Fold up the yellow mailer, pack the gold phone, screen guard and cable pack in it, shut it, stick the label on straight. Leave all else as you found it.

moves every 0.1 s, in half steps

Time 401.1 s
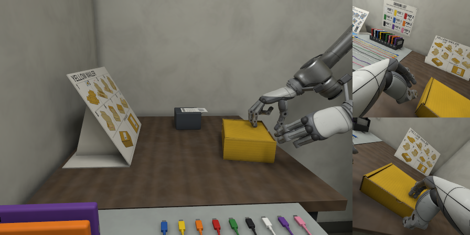C515 R582560450486599502402485517060t512513634i526588635m507591635r489543571e660519521 L576553401451562562578500562015t516465634i526434636m507434636r489457571e677523320

Rm500496501
hold
Rm500496500
Rm500495500e521522482
Re547544459
Re561550444
Ri500501500e562546438
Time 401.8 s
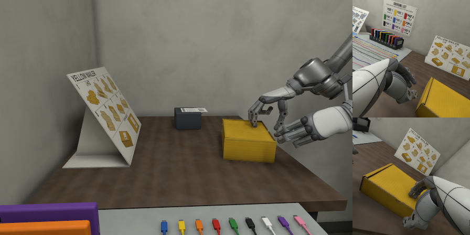C515 R582560450486599502402486516060t512513634i526588635m507590635r489543571e668526514 L576553401451562562578500562015t516465634i526434636m507434636r489457571e677523319

Rm500495500e554538439
hold
hold
hold
Rm500495500
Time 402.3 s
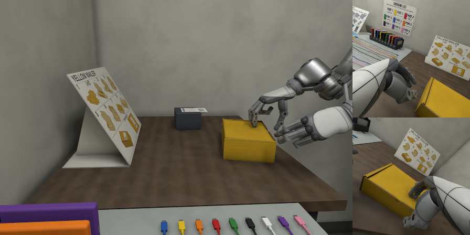C515 R582560450486599502402485516060t512513634i526589635m507589635r489543571e675530507 L576553401451562562578500562015t516465634i526434636m507434636r489457571e677523320

R504504501
R502494502t500503500i500497500 L502496500496504499500t500497500i500504500m500504500
R495470505t501506500i500494500m500493500 L499492494485512497500t501495500i500507500m500506500
R483450517501500506500t501509500i500490500m500495500 L494490491477520494500t501495500m500506500
R473448542505498517500t501504500i500495500m500495500 L492488487474522493500t501495500i499507499m500506499
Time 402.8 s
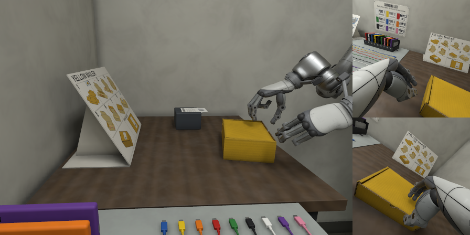C515 R580553452483598503403482516046t514520634i526581635m507582635r489543571e674530507 L575552400459570558584505553004t517460634i526440636m507440636r489457571e672519315

R468464567507498527500t501503500i500495500m500495500 L494486489474524493500t501495500i500506499m500506499
R466480581508496533500t500503500i500497500 L494486491472524493500t501495500
R467494587509496537500 L495488493472522493500t500499500i500501500m500501500e442446470
R468498589509496539500m500498500 L495488493475522495500t501494498i499503499m499502499r500499499
R468500589509496539500t500499500m500499500e535488557 L494488489474524493500t501489496i498506498m499505498r500500497
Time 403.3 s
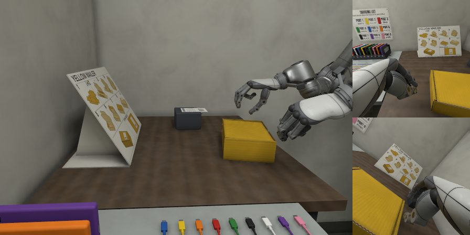C515 R568549474453588510413452510038t514523634i526578635m507577635r489543571e680527523 L574550396475585546594510532000t518455634i526445635m507445635r489456571e658506307

R466500590510496541500t500501500i500499500e531488549 L494488489472524493500t501485495i498508498m499507497
R465502588510496541500i499500500e528488540 L494488489472522493500t501493498i499504499m500503499r500500497
R467502587509496539500m500501500e520488533 L494488491472522493500t500498499i499503499m501500500r500500497
R467504587509494539500i500501500e508484531 L497488492474524493500t500498499i499502499r500500497
R466504590509494539500e487474541 L496488491474524493500i500499500r500499498
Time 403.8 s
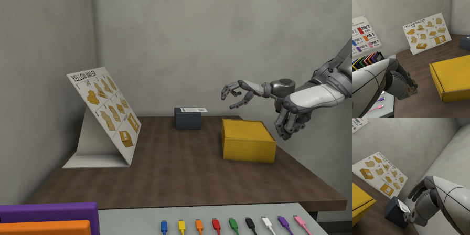C515 R557548498425564514436424502038t514524634i525578635m507578635r489543571e686523534 L573548393489596527599509509000t517457635i525448635m507446634r489457566e646492303

R464514582508494535500e463464541 L494488491472522493500i500499500m499501500r500499500
R457532567507496529500e441464523 L494488491472522493500
R458546546504496520500 L495490493474522493500
R467546522502498510500 L496490491474524493500
R480536504 L498490490479520494500
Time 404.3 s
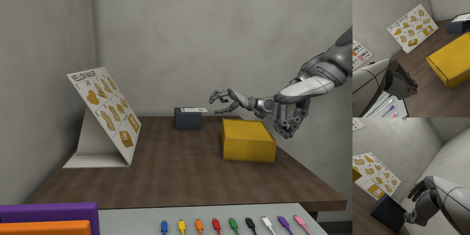C515 R546557511413547515452412497038t514524634i526578635m507578635r489543571e672516537 L571546389499600503599502486000t517457635i525447635m506447635r489456566e635480304

R493518497 L501492496487510496500
L502496500t501496498i501498500
Li501498500
Li501498500
R494500501t500502500i500497500m500497500
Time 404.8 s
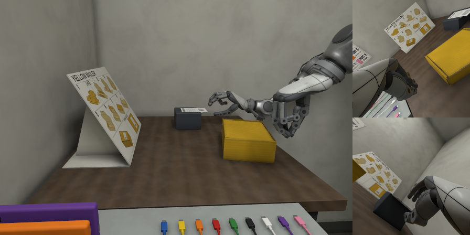C515 R545559511413547515452412497038t514524634i526578635m507578635r489543571e671517536 L571546389500600500599500484000t517457634i525448635m506447635r489456566e633478305

R476500500500498500500t501504500i500495500m500495500 Lr500500499
R463500499i500495500m500495500
R463500497t501504500i500495500m500495500
R471498497i500495500m500495500
R483496497t500503500i500495500m500495500
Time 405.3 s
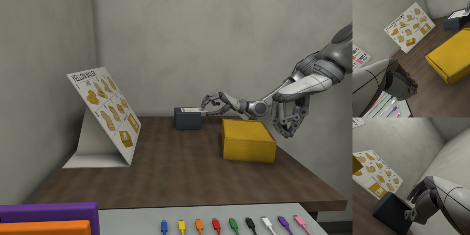C515 R536559510413547514452412496025t515529634i526570635m507570635r489543571e662514532 L571546389500600500599500484000t517457634i525448635m506447635r489456565e633478305

R491496498t500503500i500495500m500495500 Lt501496499i501497500
Rt501503500i500495500m500495500 Li501497500
Rt501504500i500495500m500495500 Li501497500
Ri500495500m500495500 Li501497500
Rt501504501i500495500m500495500 Li501497500
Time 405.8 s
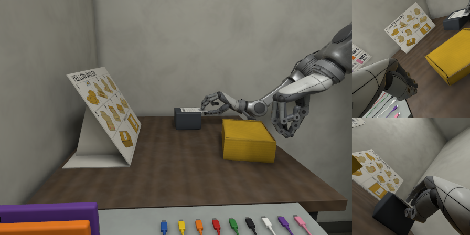C515 R535559510413547514452412496014t516533634i526563636m507563636r489543571e661514531 L571546389500600500599500484000t517457634i526447635m506447635r489456565e633478305

Ri500494500m500495500 Li501497500
Rt501504500i500494500m500494500 Li501497500
Rt501506500i500495500m500495500
Rt501506500i500499500
Rt501505500i499500499 Lt501497499
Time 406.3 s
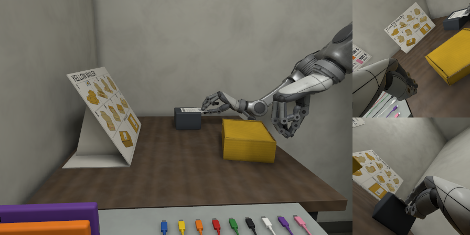C515 R536559510413547514452412496003t516538635i526558636m507556636r489543571e661514531 L571546389500600500599500484000t517457634i526447635m506447635r489456565e633478305

Rt501507499
Rt501506498i499495498m500497498
Rt501513496i499491498m499492496r500500498
Rt502520492i498487496m499488494r500500497
R502496500t502523491i497487495m499487493r500500497
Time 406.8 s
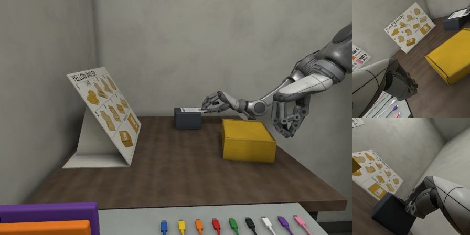C515 R536559510413547514452412497000t517541635i527557636m507556636r489543569e661514531 L571546389500600500599500484000t517457634i526447635m506447635r489456565e633478305

R504490499t502522491r500500497
R506486501t502521492r500500497 Li500497500
R512484500t502520492r500500497 Li500497500
R518480501t501519493r500500497 Li501497500
R524476500t501519492i496490496r500501497 Li501498500
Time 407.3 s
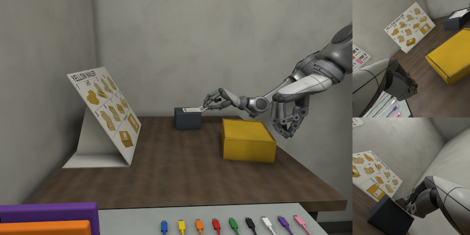C515 R538555510413547514452413496000t517543634i527555635m509555635r489543564e664514534 L571546389500600500599500484000t517457634i526447635m506447635r489456565e633478305

R523476502t501519492r500501497
R523478502t501519492 Li501497500
R521474502t501519492r500501498 Li501497500
R525474502t501519493 Li501497500
R529466501t501519493r500501499 Li501497500
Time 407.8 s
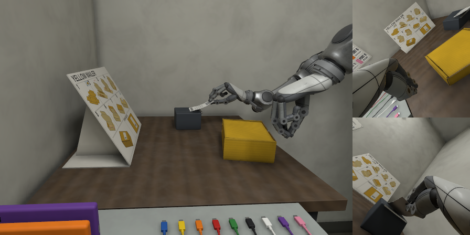C515 R544548511413548514451413497000t517543634i525555635m509554635r489545561e671515539 L571546389500600500599500484000t517457634i526447635m506447635r489456565e633478305

R535452502t501519493r500502499 Li501497500
R533450502t501519492
R521470502t501519492
Rt501519492m497489494
Rt501519492
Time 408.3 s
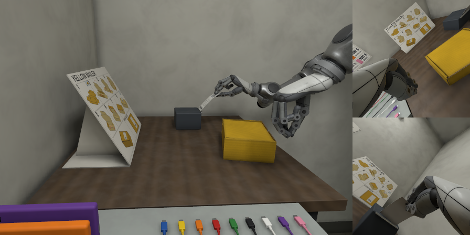C515 R549541511413548514452413496000t517543634i525555636m508554635r489547560e679515544 L571546389500600500599500484000t517457634i526447635m506447635r489456565e633478305

Rt501519492
Rt501519492
Rt501519492i498491496
R504496499t501519492
Rt501519492
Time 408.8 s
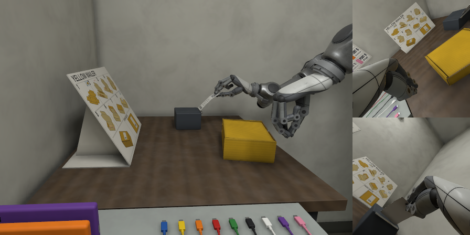C515 R549541511413547514452412496000t517543634i525555635m508554635r489547560e679515544 L571546389500600500599500484000t517457634i526447635m506447635r489456565e633478305

R502496500t501519493
Rt501519493
R502498500t501519493
R502498498t501519493
R505494481500502500500t500519493
R511488459500504500500t500519493
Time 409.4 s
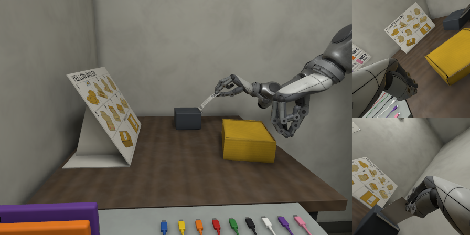C515 R549540508413548515452413497000t517543634i525555635m508554635r489547560e679515543 L571546389500600500599500484000t517457634i526447635m506447635r489456565e633478305

R516482434500506500500t500519492
R519482415500510500500t500519492
R521484405500512502500t500519492i498492497
R521488403500512502500t500519493
R521494403500510500500t500519493
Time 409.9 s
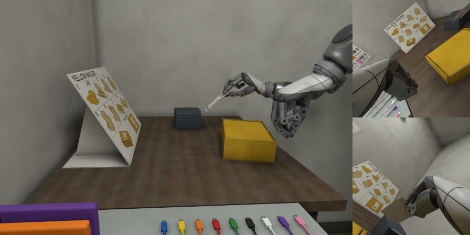C515 R555536485415548523452413501000t517543634i526555636m508554635r489547560e681527525 L571546389500600500599500484000t517457634i526447635m506447635r489456565e633478305

R521496403500510500500t500518492m497488493
R523496402500512500500t500519492
R522498400500512500500t500518492
R521500405500510500500t500519493m498489494
R519500413500510500500t500519493
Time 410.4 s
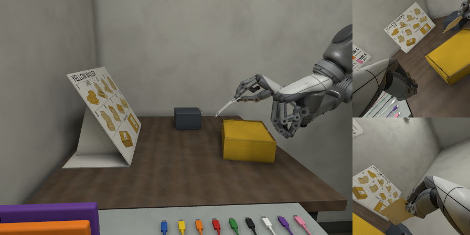C515 R560536459418548531452413506000t517543634i526555636m509554635r489547560e681534501 L571546389500600500599500484000t517457634i526447635m506447635r489456565e633478305

R516500432500508500500t500519493
R511500449500506500500t500519492m496488493
R507500472t500519492
Rt500519492
Rt500519492
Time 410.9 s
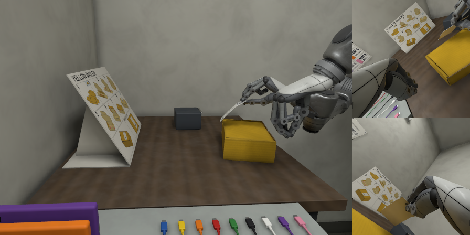C515 R562537449419548535452413508000t517543634i526555636m509554635r489547560e680534489 L571546389500600500599500484000t517457634i526447635m506447635r489456565e633478305

Rt500519493
Rt500519493
Rt500519493
Rt500519492
Rt500519492
Rt500519492
Rt500519493
Rt500519493
Rt500519493
R505504503502498500500t500519492
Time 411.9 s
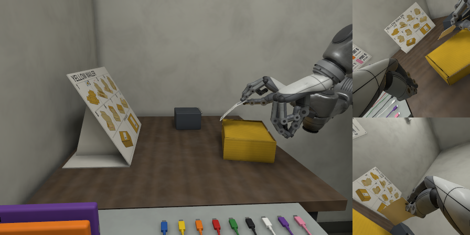C515 R562537449419548534452413508000t517543634i526555636m509553635r489547560e680534489 L571546389500600500599500484000t517457634i526447635m506447635r489456565e633478305

R514518501508492499500t500519492
R524530498510490500500t500519492
R528530499t500519493
R526524497t500519493 L500498510
R524524498t500519493 L490500532499500496500
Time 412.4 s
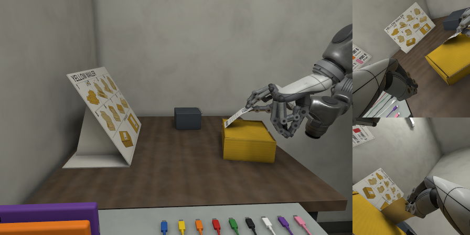C515 R567543449417546533452412501000t517543634i526555636m509553635r489547560e684535493 L571546389500600500599500484000t517457634i526447635m506447635r489456565e633478305

R524526498t500519492 L480500557498498490500
R522528500t500519492 L470500579497496486500i500497500e439504576
R520526500t500519492 L464500592497496484500e434500592
R518524499t500519493 L461500597497496484500i501497500e435500601
R518522499t500519493 L463498598497496484500i501497500
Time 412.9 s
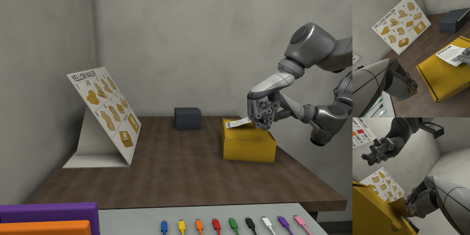C515 R573551448418546533452412501000t517543634i526555636m509553635r489547560e687536493 L563547410514599499598486487000t517457634i525447635m506447635r489456565e617480326

R516516497t500519493 L465498596497496484500i501497500
R512510500t500519492 L467500598497498484500i501497500
R506504501t500519492 L469502599497496486500i501497500
Rt500519492 L479504597500496490500i501497500
Rt500519493 L494510589499498494500i501497500e486498598
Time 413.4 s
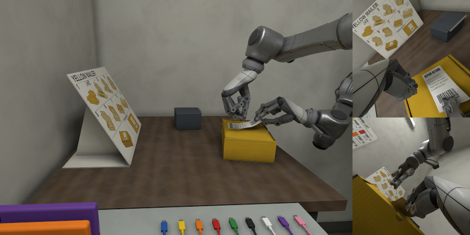C515 R575554448418546533452413501000t517543634i526555636m509553635r489547560e688536493 L554548436529596497595471490000t517457634i526447635m506447635r489456565e607480356

R502498500t500519493 L505512572499500496500i501497500
Rt500519493 L512510553i501497500
Rt500519492 L512508534i501497500
Rt500519492 L509504515i501497500
Rt500519492
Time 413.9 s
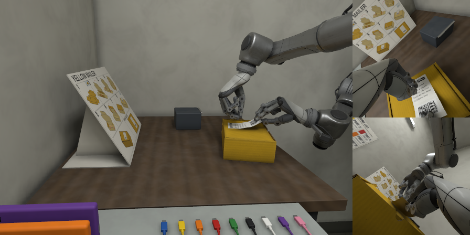C515 R575554448418546533452413501000t517543634i526555636m509553635r489547560e688536493 L556551449531595497595469491000t517457634i526447635m506447635r489456565e606480369

Rt499519493 L502498500
Rt499519493
R502498502500498500500t499519493 L500502500
R503498504500496500500t499519492 L494518503500498500500
Rt499519492 L492528503i500497500
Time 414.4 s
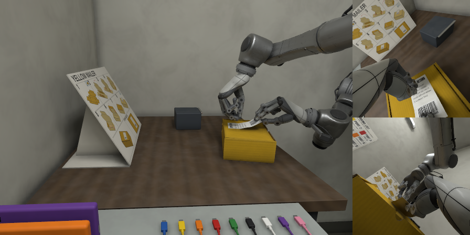C515 R575554448417546532451413501000t517543634i526555636m509553635r489547560e688536494 L555552449531595497595469491000t517457634i526447635m506447635r489456565e606481371

R502498502500498500500t499519492 L494526503
Rt499519493 L496518501i501497500
Rt499519493 L498514500
Rt499519493 L502510498
Rt499519492 L508506497
